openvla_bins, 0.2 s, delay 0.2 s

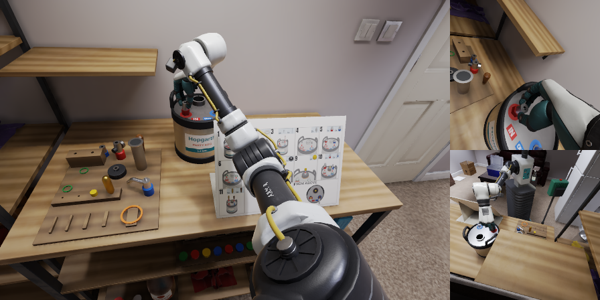R -133 -157 738, -7 76 65, -65 -52 55, 14, tips 14 32 124, 24 61 125, 6 61 125, -10 41 59, -22 40 53. Base. Head -56 38. Camera 609, 7 -75 -65

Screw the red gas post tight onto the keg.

127 129 128 121 193 183 0 128 128 128 128 128 128 128 128 128 128 129 127 128 128 128 128 128 128 128 128
